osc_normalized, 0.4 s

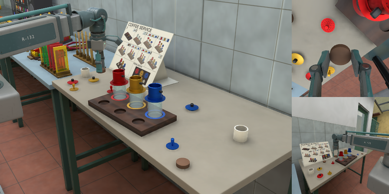R 562 98 135, 0 0 -100, -67 -74 0, 41. Base. Camera -68 -1116 585, 54 74 -41, 81 -59 -2

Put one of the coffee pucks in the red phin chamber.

[0.084, -0.447, 0.286, 0.000, 0.000, 0.000, 0.23, 0.000, 0.000, 0.000]
